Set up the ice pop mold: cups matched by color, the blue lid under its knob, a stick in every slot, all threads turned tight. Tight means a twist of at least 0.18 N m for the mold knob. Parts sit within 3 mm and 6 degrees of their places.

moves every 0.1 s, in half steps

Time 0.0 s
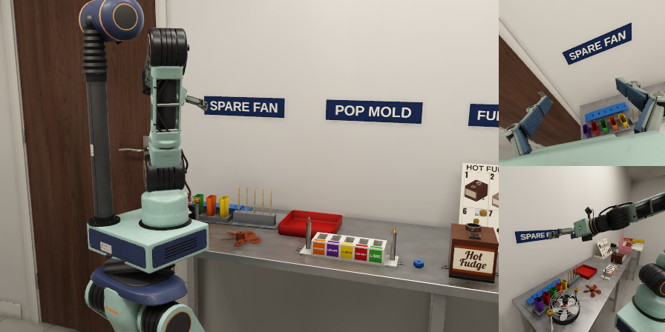C512 R444541704527532591594512468138e450493559

hold
B496498504
B487493514
B474486528
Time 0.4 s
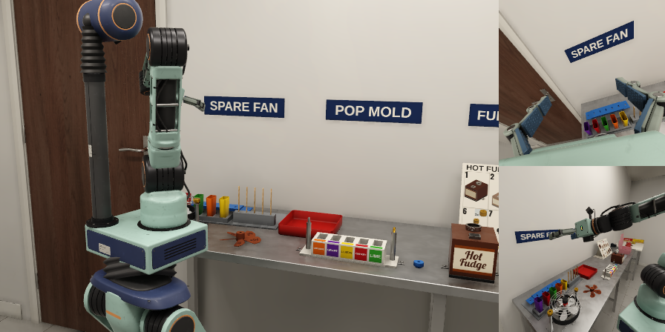C512 R440541701524533591595512471138e450493557

B462479540
B454474549
B450471555
B449470556
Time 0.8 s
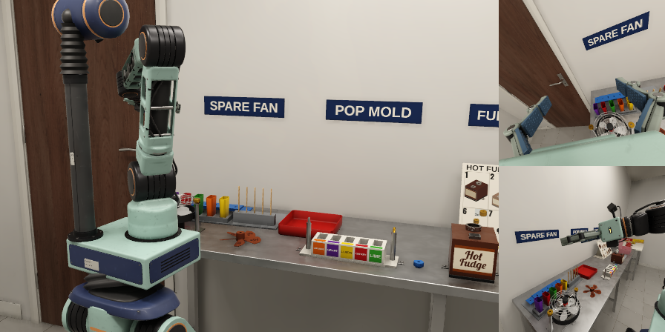C512 R419540676510532594598512486138e451493538

B451472553
B456475547
B466481537
B477487526
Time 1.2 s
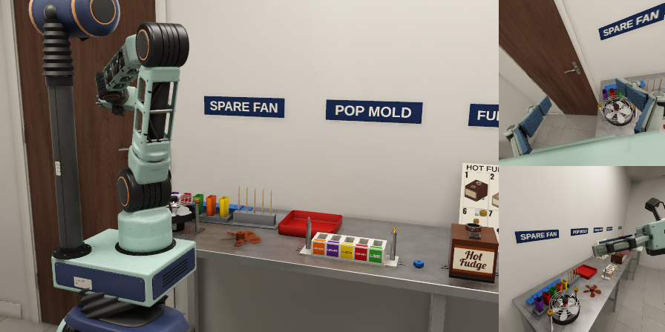C512 R404540652498532595599512499138e454493518

B490494512
hold
hold
hold
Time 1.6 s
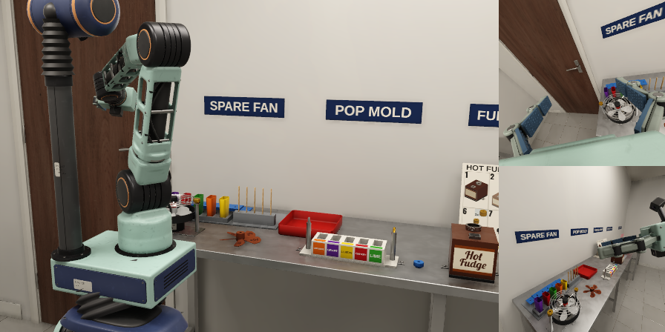C512 R403541651496532595599512500138e455493516

hold
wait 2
R500500503
R499502508498500501500
R497504520498500504500
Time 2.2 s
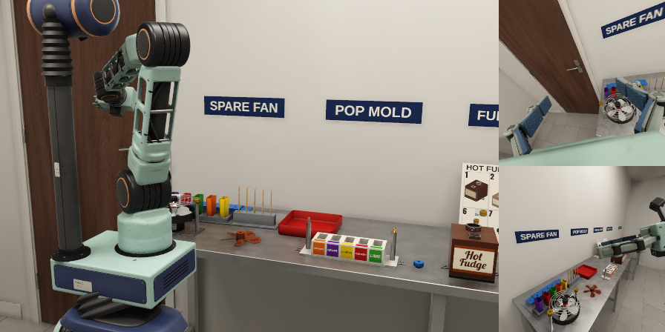C512 R403541652496533594599512500138e455493517

R495506531496500508500
R494510539494500509500
R495512548493498510500
R499516560492498513500
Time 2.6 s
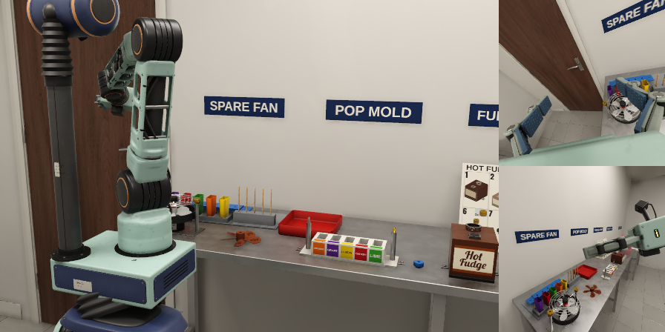C512 R402542659494536593598518499138e450490523

R502518570492500513500
R505524578492502513500e465486568
R511530583491502514500e464490573
R521536586489502513500
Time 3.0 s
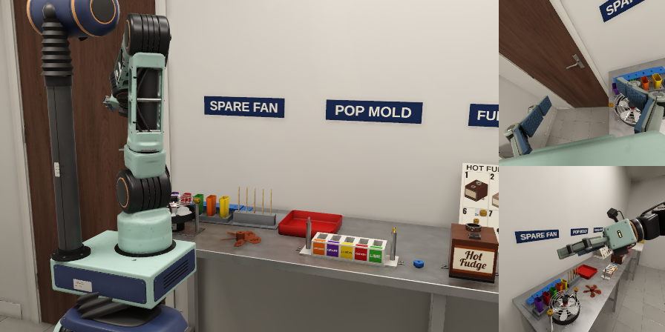C512 R403548677490542590596529497138e442488538

R529540590490502510500
R537546592490502510500
R545550589489504505500
R553552583490506503500e448518588
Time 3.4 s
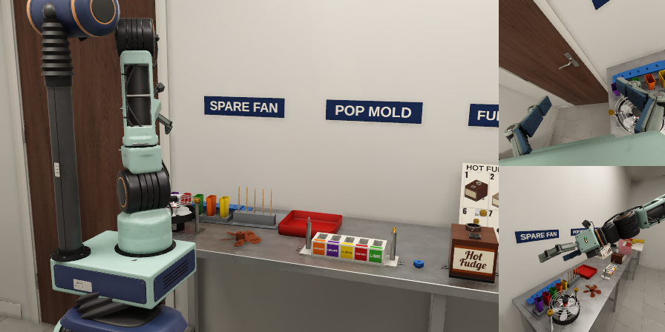C512 R411559697489549586593535492138e431489557

R555554576487506499500e444524586
R556556570486504498500e446532586
R562560564485506493500
R561558557486506491500
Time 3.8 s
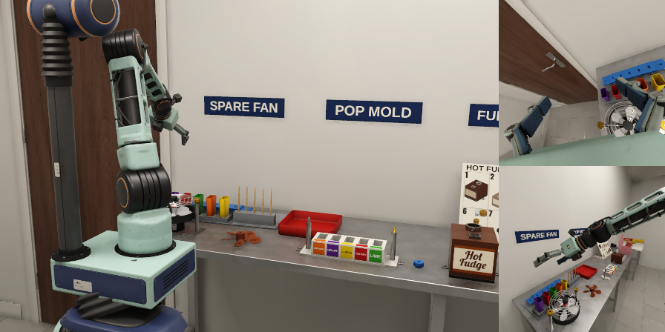C512 R424572713493558581594532485138e419496576

R557556545485506489500
R559556536485506486500e458548568
R557554530485506486500e459550562
R551548522485506486500e464550556
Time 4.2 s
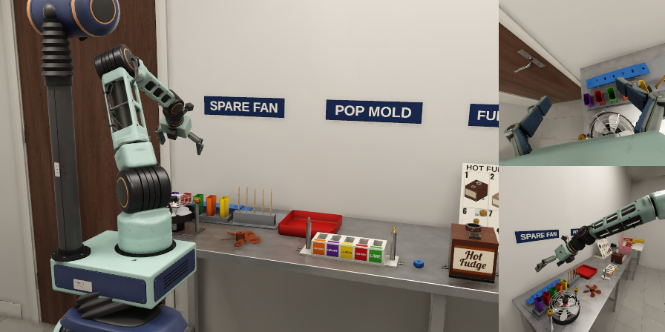C512 R437584722502568573595521478138e410506592

R549542516485506486500
R541538512487506485500
R537532510487506485500
R529526506489504488500
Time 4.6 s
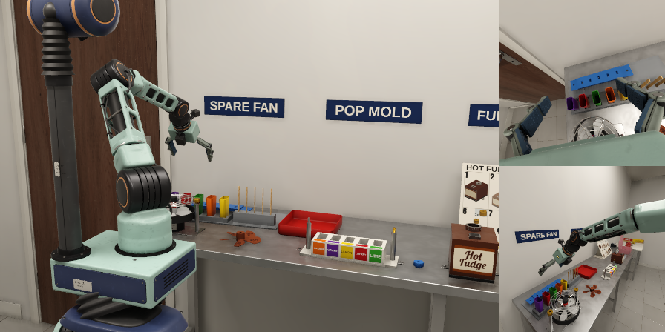C512 R446593725513575565596508472138e405516601

R525520504491504491500e484532522
R518516501494504492500
R508510501495502494500
R506504501
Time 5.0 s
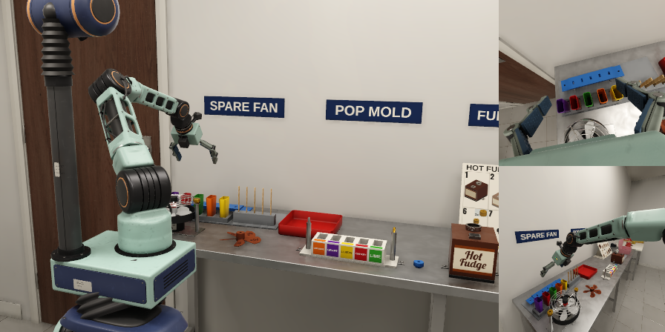C512 R450596725519578560595500470138e402522605

hold
hold
hold
R499512498502500499500
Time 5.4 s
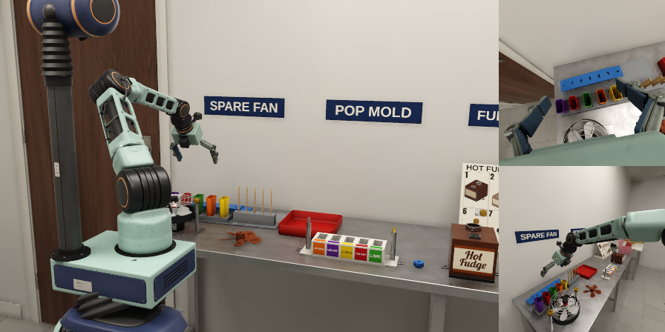C512 R451596725519578560595500470138e402522605

R499526498503500498483
R499540498504500499500
R498550497504500499460
R498552494504500499464
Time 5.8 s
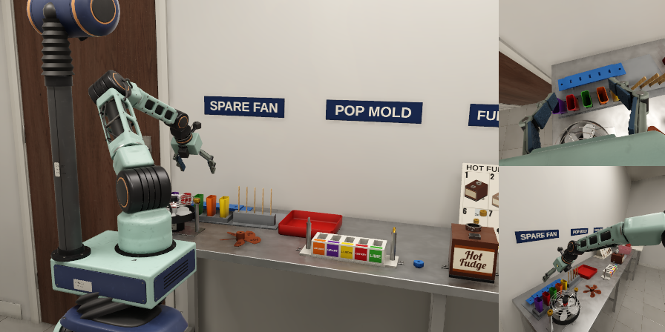C512 R450606725520576562595500470108e402523606

R497554492503500498460
R497560490503500498461
R495564489504500499460
R496556491503500500471
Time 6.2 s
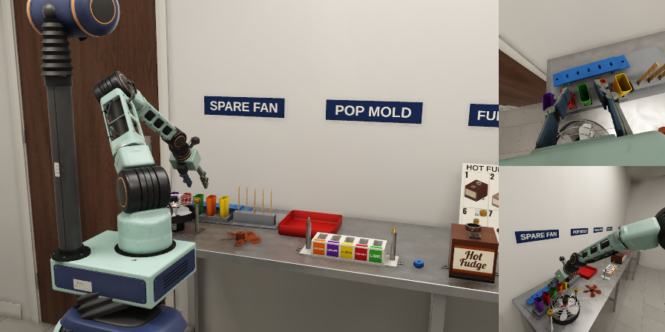C512 R449619723521573565595500470050e404523607

R498540494503498500500
R498522497
R500506497500500500500
hold
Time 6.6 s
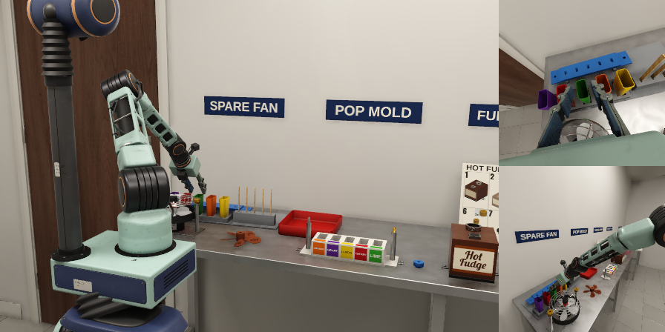C512 R449623722520573565595500470043e409522608

hold
hold
hold
R501500502
hold
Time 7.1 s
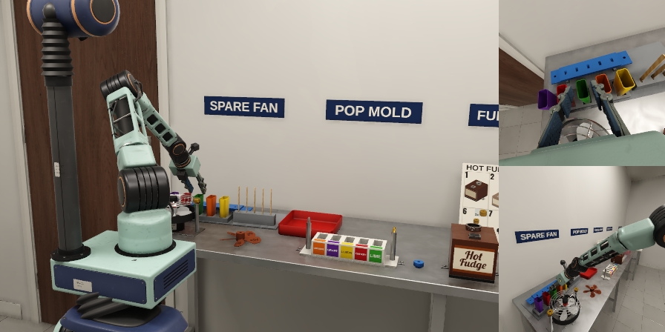C512 R449623722520573565595500470043e409522609

hold
hold
R502514513
R505528524
R504536519
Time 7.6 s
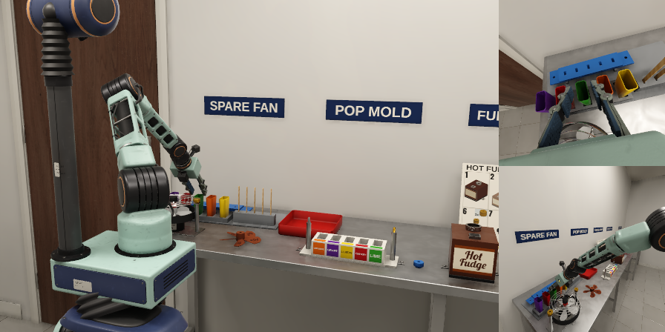C512 R450627725520573565595500470043e409525611

R500532507
R500518503
hold
hold
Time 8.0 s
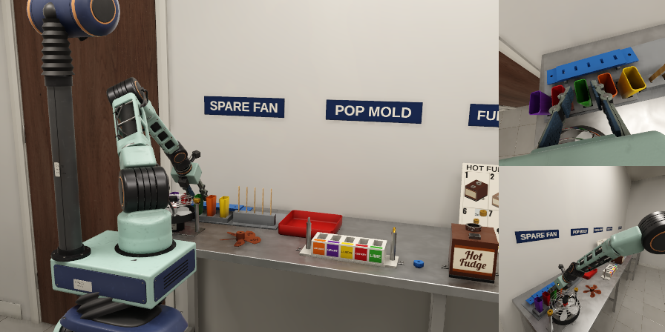C512 R450631726520573565595500470043e412527614

hold
R502500499500500500482
hold
hold
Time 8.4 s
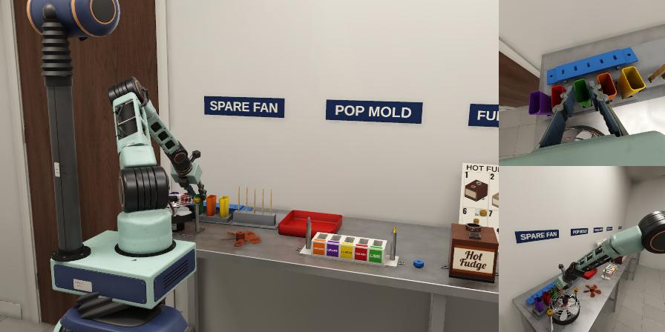C512 R450631726520573565595500470028e412527613

hold
hold
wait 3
R500476500
R500450500
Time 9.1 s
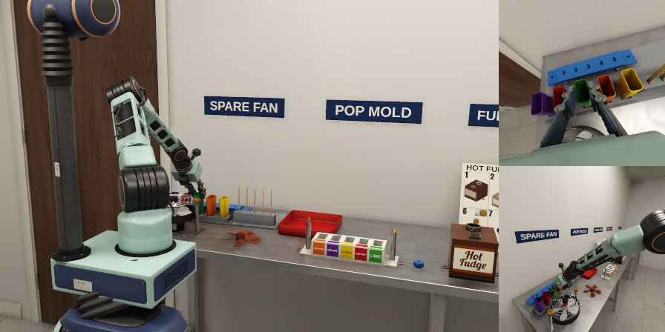C512 R450628726520573565596500470027e411526613

R504424495
R513408491
R529402479
R542414467
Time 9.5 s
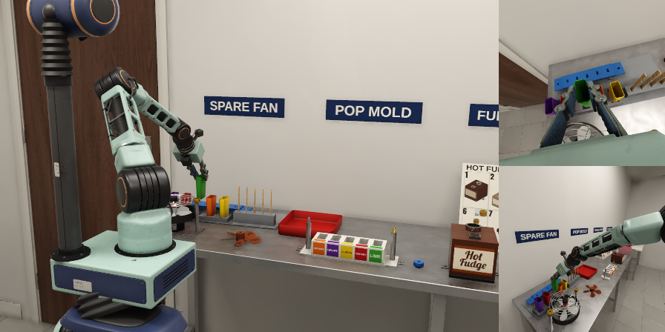C512 R454608722520573565596500470027e406520606

R563428457
R573446447
R582464440500502500500
R581480438
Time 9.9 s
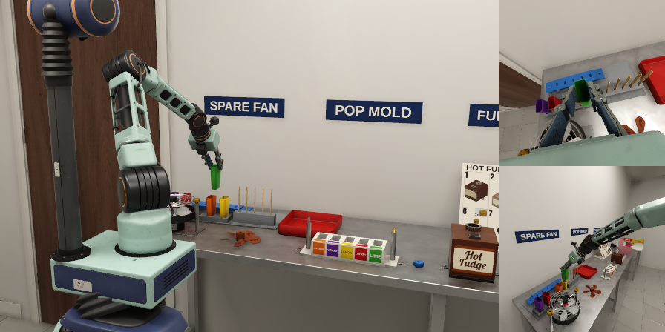C512 R470597710521573565595500470027e415508597

R586490438
R587498436
R589504435
R587508436
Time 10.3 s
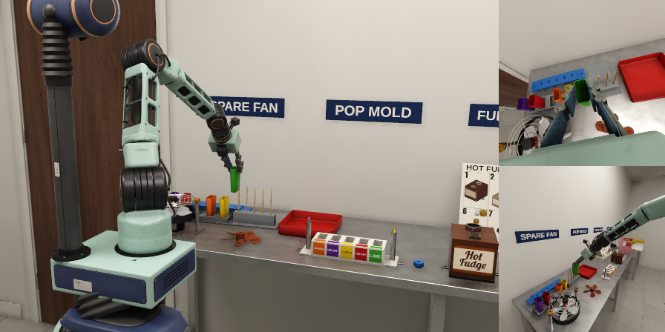C512 R490597696521573565595500470027e429501590

R587512436500502500500
R586514438
R588514438
R590512440497502500500
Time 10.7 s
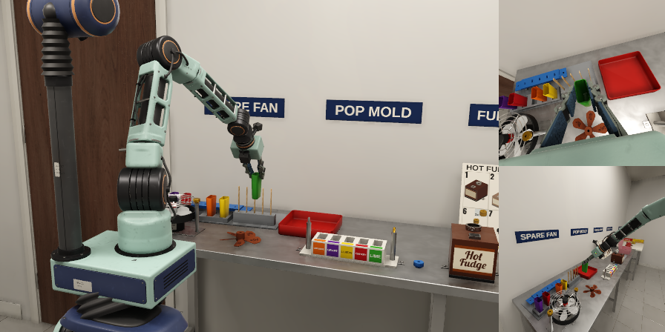C512 R509600682521573565595500469027e441499586

R589512442
R592512446500502500500
R593508447500504500500
R596506445e539516516
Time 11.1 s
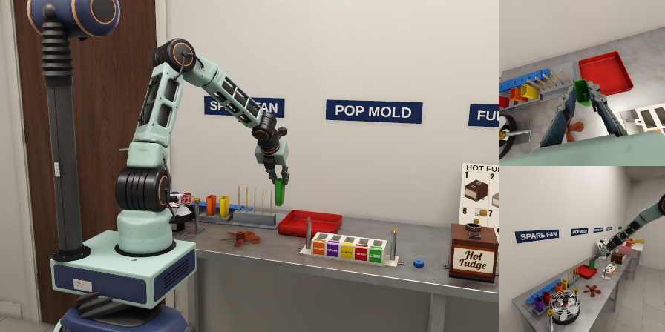C512 R529602670522573564594501467027e450500587

R592506446
R592508446500502500500
R591508441
R588508441500502497500
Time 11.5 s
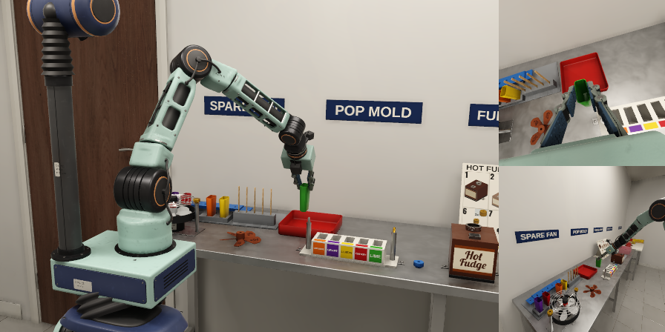C512 R549604657523573564594501466027e461505590

R587508439
R588508438
R587510436500502500500
R586510435
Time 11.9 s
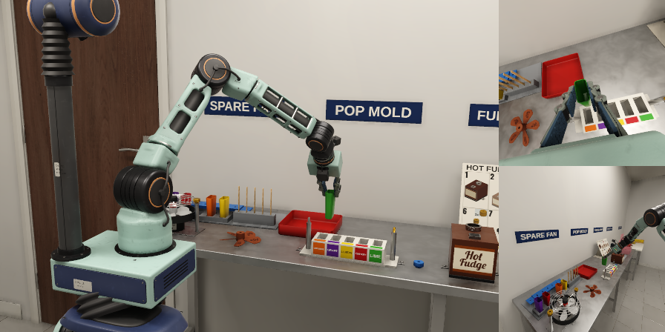C512 R569606644523573564594500465027e474511590

R584508436
R585510433
R585512433
R582510435502502499500
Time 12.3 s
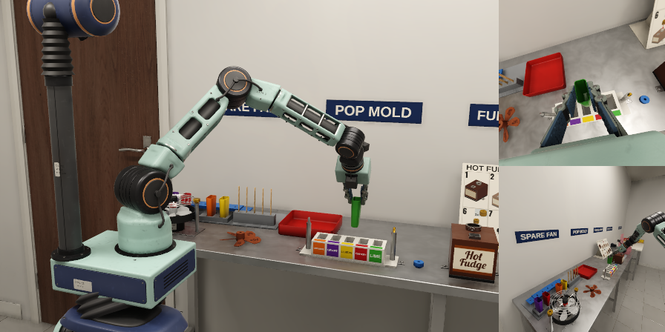C512 R587608629523573564594501465027e489519587

R577510439
R566514447
R541522468499502498500
R516528488
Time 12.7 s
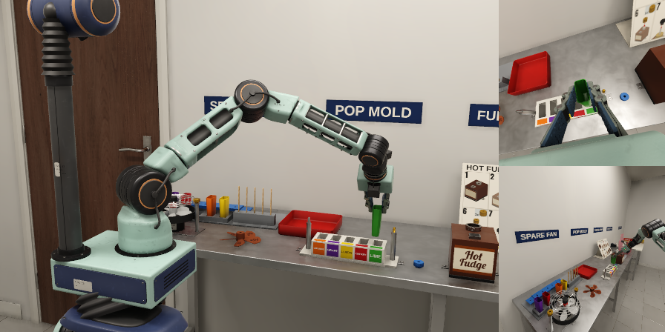C512 R599612620524573564594501465027e500528582

R503518500
R500508500
R499502498500502500500
R498500501
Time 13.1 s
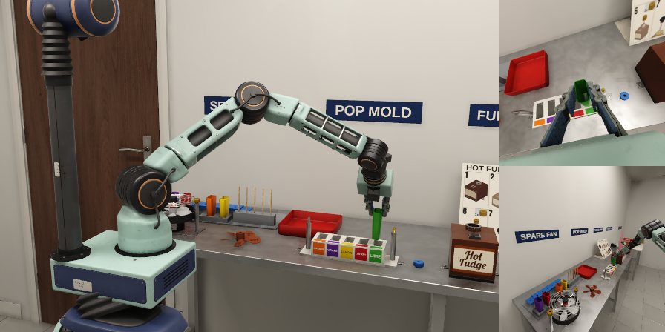C512 R599614620525573564593500464027e501529582

R501500502
R506508505
R512516506
R509514506
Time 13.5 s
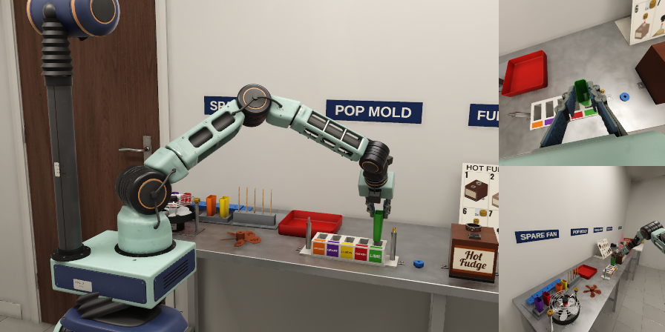C512 R600616621525573564593500464027e502530583

hold
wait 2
R500500500
R500502500
R500506500
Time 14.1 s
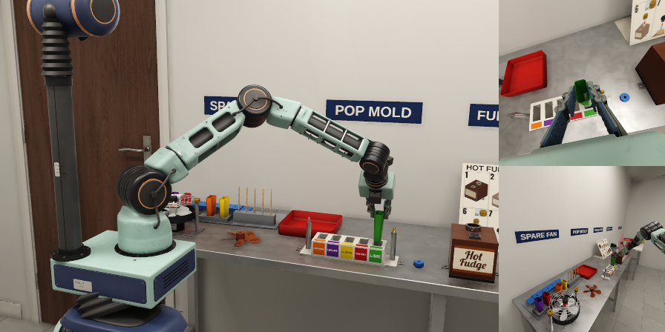C512 R601616621525573564593500464027e502531583

R500518500e505512506
R500530500
R500542500
R502548499
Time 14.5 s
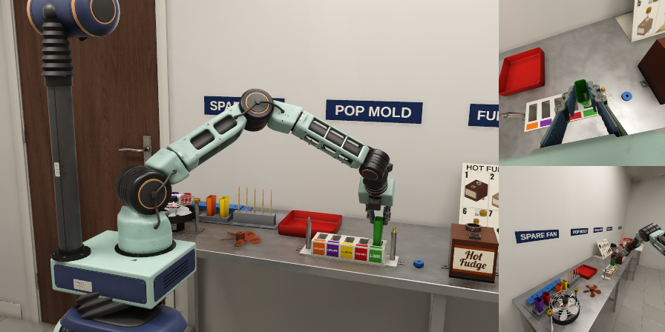C512 R601622621525573564593500464027e504534584

R502548499
R500534500
R500520500
R500508500
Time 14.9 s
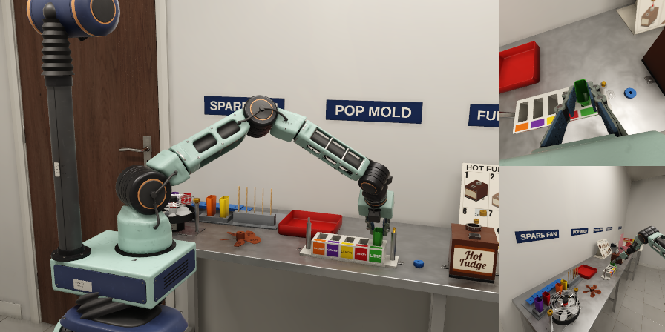C512 R601630621525573564593500464027e506538584

hold
hold
R500500500500500500504
hold
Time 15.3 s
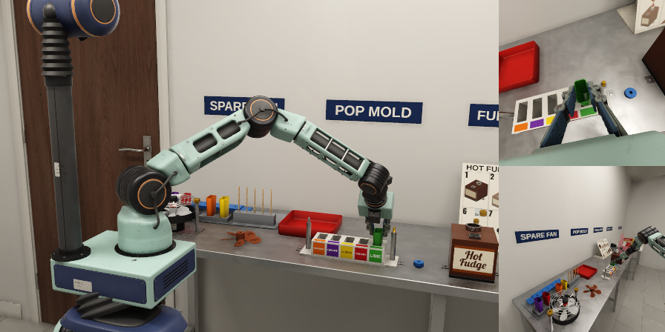C512 R601631621525573564593500464031e506538584

hold
hold
R500488500
R498468501
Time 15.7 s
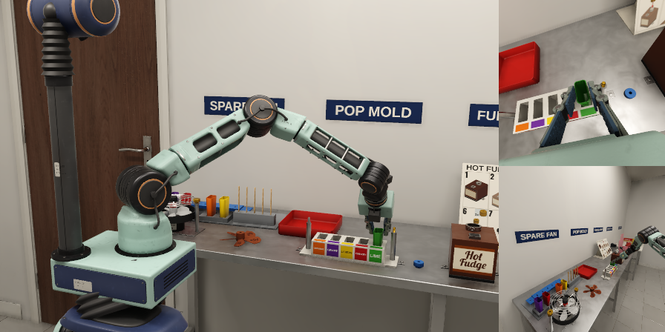C512 R601629621525573564593500464031e506538584

R483456510
R462460525500498500500
R440468544500498500503
R426476554
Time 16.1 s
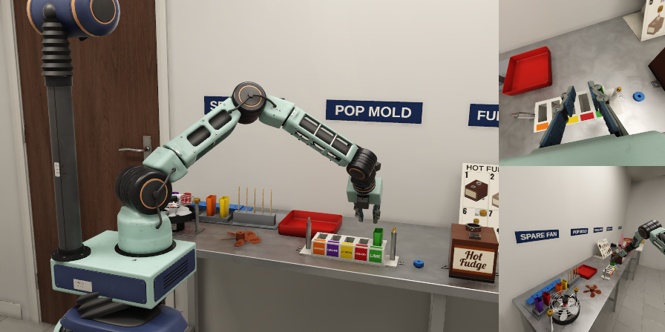C512 R591621628525573564593500464034e498529587

R416480561500500500504
R413484561
R413486561500498503503
R415488560
